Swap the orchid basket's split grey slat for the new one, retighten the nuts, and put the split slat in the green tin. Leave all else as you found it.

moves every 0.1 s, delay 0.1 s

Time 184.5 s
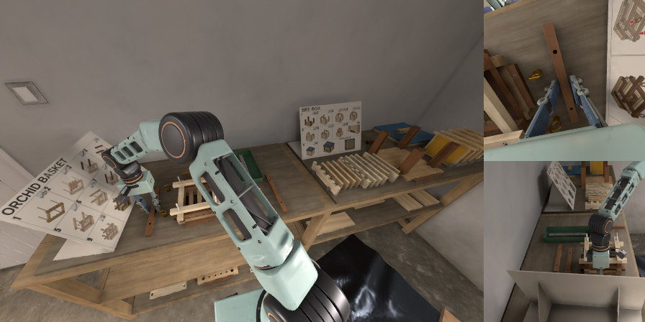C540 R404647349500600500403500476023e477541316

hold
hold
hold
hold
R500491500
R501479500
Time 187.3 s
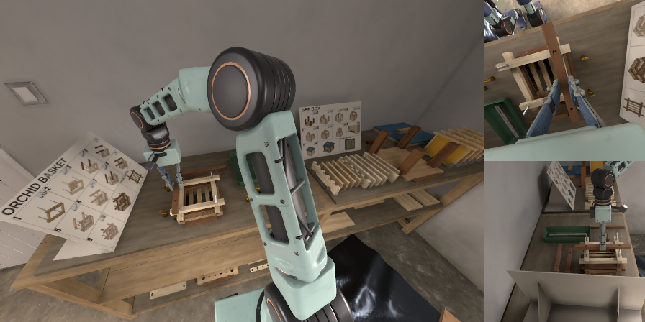C540 R436617354499600500403500475019e504518306

R500504500
hold
hold
hold
R500506500
R500512500
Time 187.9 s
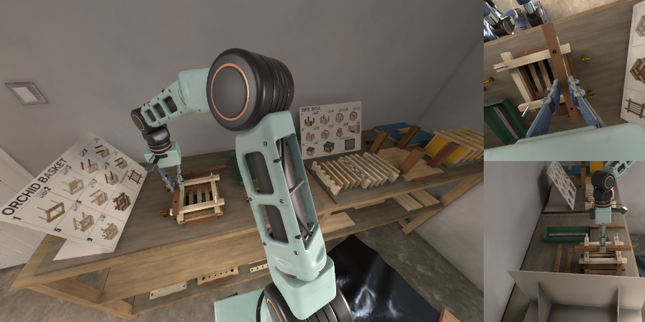C540 R436618354499600500403500475019e503518306

R500516500
R500516500
R500513500
R500509500500500500515
hold
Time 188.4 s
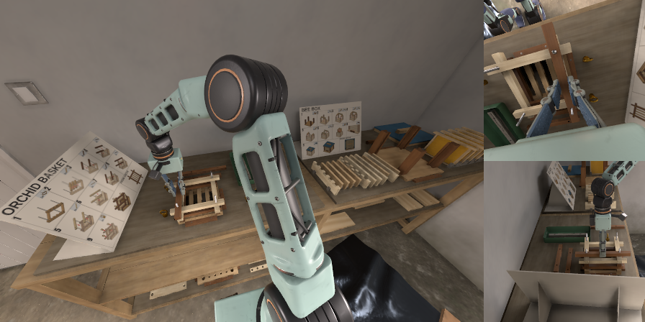C540 R436626354500600500403500475019e502520309

R500501500
hold
hold
hold
R500491500500500500504
R502483500
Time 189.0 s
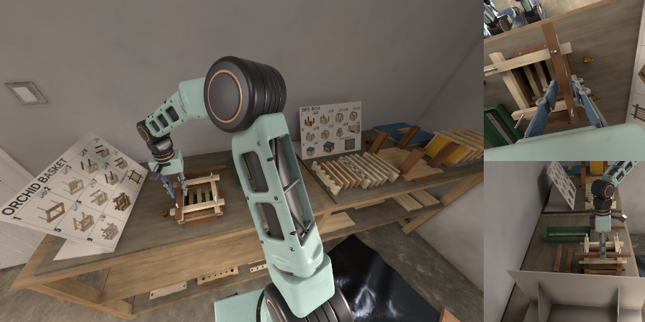C540 R435627354499600500403500475034e502521309

R511481502
R524484505
R539488509
R551492510
R557496511
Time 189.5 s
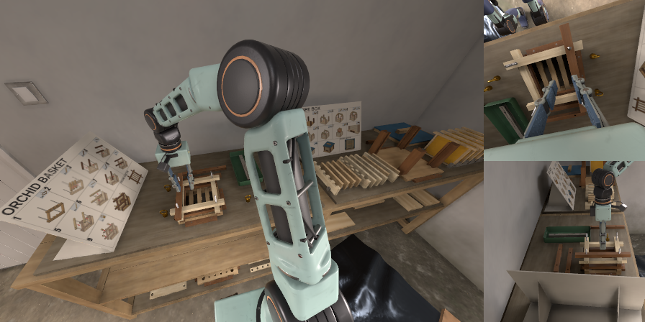C540 R446619356499600501403500475038e509516304

R558498512
R559501512
R560502512
R558504512
R558506512500501499500
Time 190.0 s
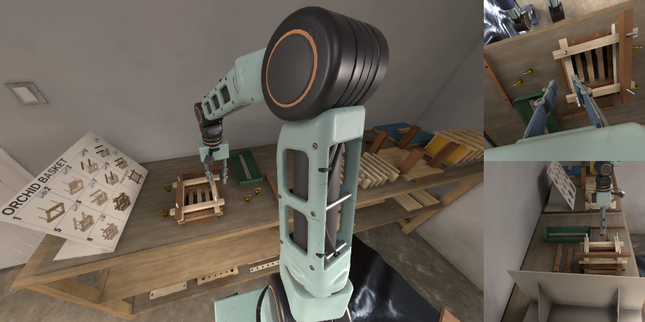C540 R478618363499600501403499475038e521510296

R559508511
R559510511
R557512512
R557515512e519505510
R556518511500501500500
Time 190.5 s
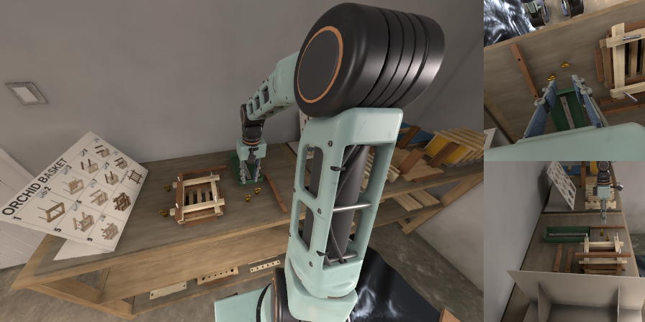C540 R510623370499600500403499476038e529510296

R554522510
R544527509
R534531507
R520526504
R509519502
